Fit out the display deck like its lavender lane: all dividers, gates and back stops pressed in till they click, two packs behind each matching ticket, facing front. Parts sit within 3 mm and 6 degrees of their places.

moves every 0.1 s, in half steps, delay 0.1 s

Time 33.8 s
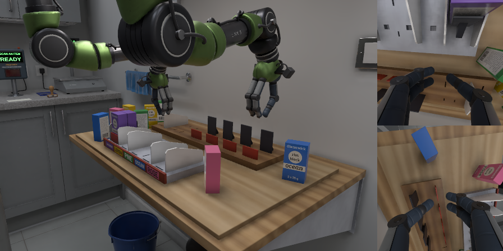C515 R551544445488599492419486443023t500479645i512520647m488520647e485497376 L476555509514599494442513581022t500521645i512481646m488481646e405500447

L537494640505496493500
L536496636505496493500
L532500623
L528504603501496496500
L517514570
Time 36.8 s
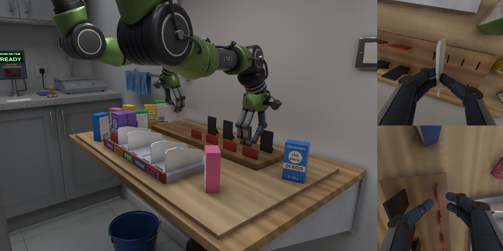C515 R546566451489599492422487439023t500479645i512520647m488520647e484496378 L487557528523597496432519571000t500506644i512492646m488492646e422495463

L505480354487478496500
L503486352490480497500
L491494354494490499500
L475504354498502500500
L461514356504514503500
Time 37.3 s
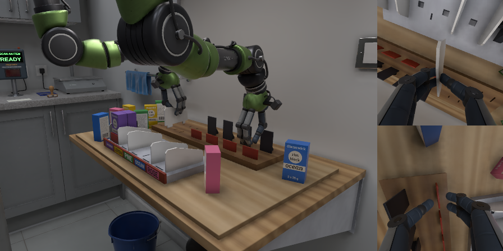C515 R546566451489599492422487439023t500479645i512520647m488520647e484496378 L488554495526596494423525560000t500506644i512492646m488492646e411500450

L452522361509522505500
L451526373511526505500
L453526389511526505500
L464526412509524505500t500467475i500531480
L473528435506520503500
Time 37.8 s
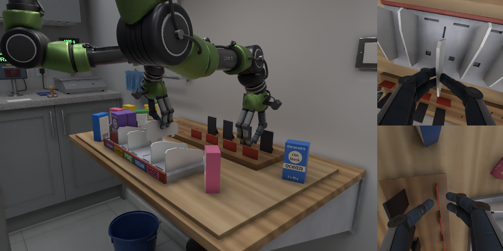C515 R546566451489599492422487439023t500479645i512520647m488520647e484496378 L478559467522598497434517573000t500506644i512492646m488492646e393501442

L483530460504514501500
L489530477502508502500
hold
L497508496
hold
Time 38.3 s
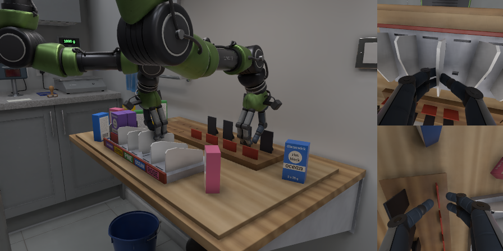C515 R546566451489599492422487439023t500479645i512520647m488520647e484496378 L475565460520598498440513579000t500506644i512492646m488492646e388500442

hold
hold
L498502500496500497500
L498504502491502495500
L496504503491502495500
L496504503
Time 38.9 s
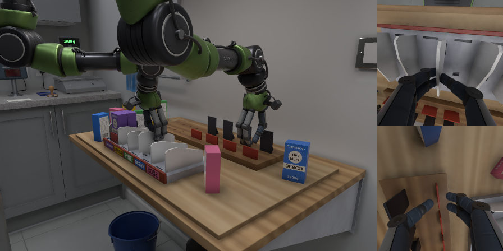C515 R546566451489599492422487439023t500479645i512520647m488520647e484496378 L475566460521598495441517579000t500506644i512492646m488492646e388500442

L498510500t500467476m500533479
L498516498
L500522498
L498526498
L498526498
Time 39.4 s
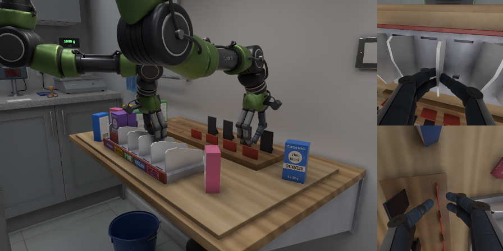C515 R546566451489599492422487439023t500479645i512520647m488520647e484496378 L475569460522597494441519579000t500506644i512492646m488492646e387500442

L498528498
L498528498t500466473i500530482m500531481
L500524498
L500510498
L498498498
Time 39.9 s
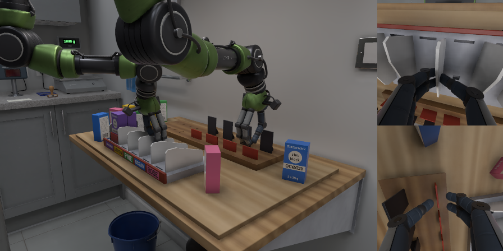C515 R546566451489599492422487439023t500479645i512520647m488520647e485496378 L475569460523597494441519579000t500505642i512492645m488492646e388500442

L498496498
L498496498
hold
hold
hold
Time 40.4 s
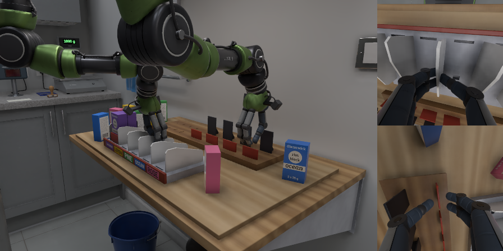C515 R546566451489599492422487439023t500479645i512520647m488520647e484496378 L475569460522597494441519579000t500506643i512492645m488492646e387500442

R498520498t500504500i500496500m500496500 L500498498t500473482i500523487m500524487
R500540500498498500500i500495500m500495500 L500500498t500490495i500509497m500509497
R500546500t500505500i500495500m500495500 L500496498t500501500i500499500m500499500
R500534500t500505500i500495500m500495500 L498490500t500502500i500498500m500498500
R498520498t500505500i500495500m500495500 L498472500t500502500i500497500m500497500
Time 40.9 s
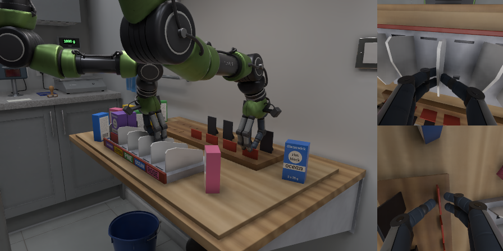C515 R546572451489599491423486438014t500484645i512515647m488515647e485496380 L475569460522597494441519579001t500508644i512491646m488491646e387500442

Rt500505500i500495500m500495500 L500452502500502500500t500503499i500496499m500496499
Rt500505500i500495500m500495500 L511444511501520504500t500510501i500491500m500491500
Rt500505500i500495500m500495500 L527450525503542508500
Rt500505500i500494500m500494500 L549466550506568513500t500508502i500494501
R500496500t500507496i500494497m500494497 L568480574508586515500
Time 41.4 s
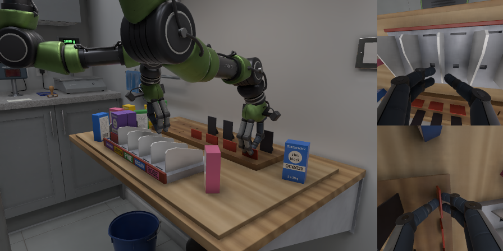C515 R546574451489599491423486438002t500490646i512509647m488509647e486496380 L478559463518598491454516587019t500518644i512482646m488482646e389500442

R500474500t500522486i500482490m500482490 L581496598510602517500
R496452499t500534474i500472482m500472482 L587506610513610519500
R466438490502502498500t500536473i500470481m500470481 L588514616513614521500t500501500
R433440481i500470481m500470481 L585516614511612521500
R395448469502502498500t500532477i500468480m500468480 L576520603507602519500
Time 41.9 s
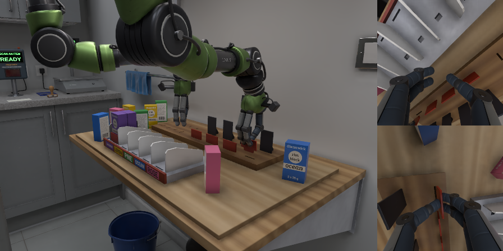C515 R544566450490599492422487439000t500494642i512508646m488508646e484497378 L496560486495600492531509595023t500521645i512480646m488480647e408500446

R370454465 L563522584504588518500
R355458458 L544528557504566514500
R351460459 L524528531503544508500
R351462459502500502500 L509522511501524504500
R351466457
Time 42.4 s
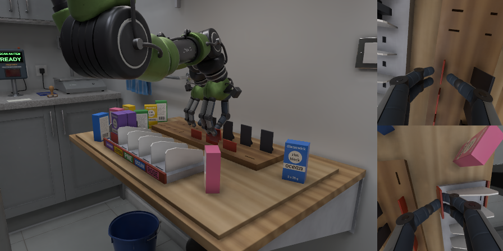C515 R514556443491599493422489439000t500494642i512508646m488508646e468501360 L507565501481598502575514565023t500521645i512480646m488480647e425496454

R357476454
R367488453499498504500
R391506456
R418522458497498504500
R445532467496500503500
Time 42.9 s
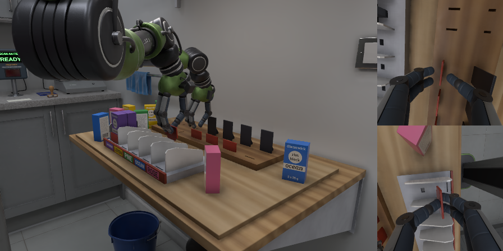C515 R486552433490599493422488438000t500494642i512508646m488508646e464500342 L507566501480598502576514563023t500521645i512480646m488480647e426496455

R465536476t500531478i500468479m500468479
R480536484
R487536492
R493524495
hold
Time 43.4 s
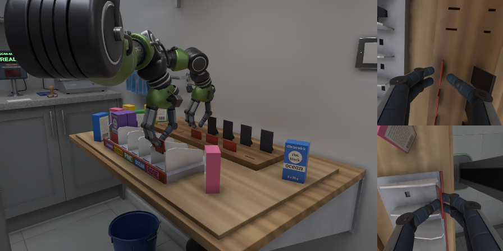C515 R479560428489599491422486439000t500494642i512508646m488508646e465499336 L507566501480598502576514563023t500521645i512480646m488480647e426496455

hold
hold
R502518502493500509500
R503534504486500518500
R503546504488500516500t500531479i500467478m500467478
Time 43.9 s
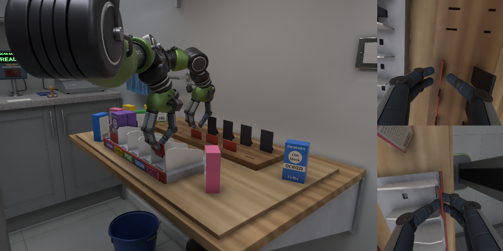C515 R479563428486598489423483439000t500494642i512508646m488508646e465499337 L507566501480598502576514563023t500521645i512480646m488480647e426496455

R500544502
R500538500498500502500
R498530498
R498526498
R498524498
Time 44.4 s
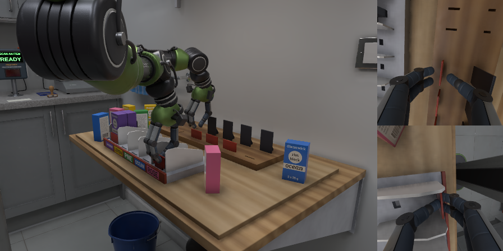C515 R480572429481597485424475440000t500494643i512508646m488508646e464500342 L507566501480598502576514563023t500521645i512480646m488480647e426496455

R500524498
R497524496t500530480
R497524496t500532476i500469480m500469480
R497520496
R497508496
